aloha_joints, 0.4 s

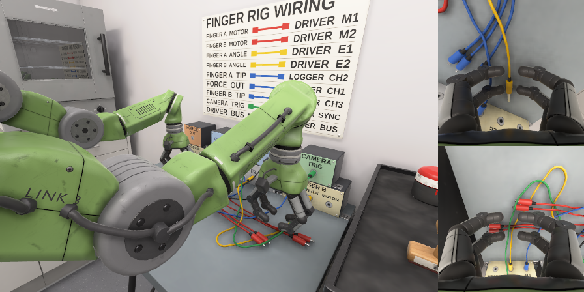R joints 7 -15 59 67 122 145 26, 478 -242 59, 0 0 -100, 1 100 0, 21, tips 19 -18 131, 18 18 131, -18 18 131, -18 -18 131. L joints 3 12 34 57 140 125 72, 577 207 14, 3 -6 -100, -47 88 -7, 19, tips 19 18 131, 18 -18 131, -18 -18 130, -18 18 131. Torso joints 726. Base. Camera 86 -402 370, 73 61 -32, 65 -76 1
[0.050, 0.208, 0.592, 0.986, 2.439, 2.183, 1.259, 0.15, 0.019, 0.018, 0.131, 0.018, -0.018, 0.131, -0.018, -0.018, 0.130, -0.018, 0.018, 0.131, 0.114, -0.258, 1.027, 1.176, 2.138, 2.529, 0.458, 0.16, 0.019, -0.018, 0.131, 0.018, 0.018, 0.131, -0.018, 0.018, 0.131, -0.018, -0.018, 0.131, 0.726, 0.000, 0.000, 0.000]

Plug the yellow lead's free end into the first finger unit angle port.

[0.040, 0.223, 0.563, 0.956, 2.397, 2.156, 1.275, 0.16, 0.019, 0.018, 0.130, 0.018, -0.018, 0.131, -0.018, -0.018, 0.131, -0.018, 0.018, 0.131, 0.114, -0.258, 1.027, 1.176, 2.138, 2.529, 0.458, 0.16, 0.019, -0.019, 0.131, 0.018, 0.019, 0.131, -0.018, 0.018, 0.131, -0.018, -0.018, 0.131, 0.726, 0.000, 0.000, 0.000]
